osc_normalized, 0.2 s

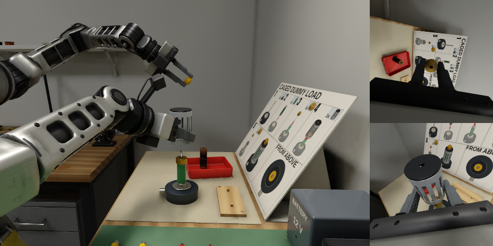R 536 0 161, 67 61 -42, 67 -74 0, 51. L 577 235 280, 79 2 -62, 60 -21 77, 26. Camera 484 -568 319, 11 97 -22, 99 -11 -1

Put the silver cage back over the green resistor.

[0.001, -0.007, -0.065, 0.000, 0.000, 0.000, 0.26, 0.000, 0.000, 0.000, 0.000, 0.000, 0.000, 1.00]
